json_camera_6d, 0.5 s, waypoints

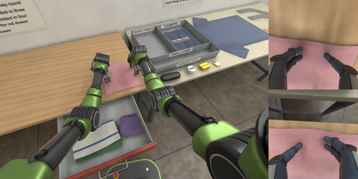R -4 -150 986, 0 57 82, 48 72 -50, 57, tips 0 -38 145, 12 36 147, -12 36 147. L -207 -93 947, 0 57 82, -35 -77 53, 56, tips 0 37 146, 12 -36 147, -12 -36 146. Base. Head -10 55. Camera 1552, 0 -57 -82
{"right": {"position": [-0.004, -0.150, 0.986], "rotation": [0.877, -0.394, 0.274, 0.480, 0.722, -0.498], "gripper": 0.057, "thumb": [0.000, -0.038, 0.145], "index": [0.012, 0.036, 0.147], "middle": [-0.012, 0.036, 0.147]}, "left": {"position": [-0.207, -0.093, 0.947], "rotation": [-0.935, 0.291, -0.202, -0.354, -0.769, 0.532], "gripper": 0.056, "thumb": [0.000, 0.037, 0.146], "index": [0.012, -0.036, 0.147], "middle": [-0.012, -0.036, 0.146]}, "base": [0.000, 0.000, 0.000], "head": [-0.173, 0.959]}

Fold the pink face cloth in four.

{"right": {"position": [-0.005, -0.143, 0.996], "rotation": [0.877, -0.394, 0.274, 0.480, 0.722, -0.498], "gripper": 0.056, "thumb": [0.000, -0.038, 0.145], "index": [0.012, 0.036, 0.147], "middle": [-0.012, 0.036, 0.147]}, "left": {"position": [-0.207, -0.087, 0.956], "rotation": [-0.935, 0.294, -0.199, -0.355, -0.768, 0.534], "gripper": 0.056, "thumb": [0.000, 0.037, 0.146], "index": [0.012, -0.036, 0.147], "middle": [-0.012, -0.036, 0.146]}, "base": [0.000, 0.000, 0.000], "head": [-0.172, 0.961]}
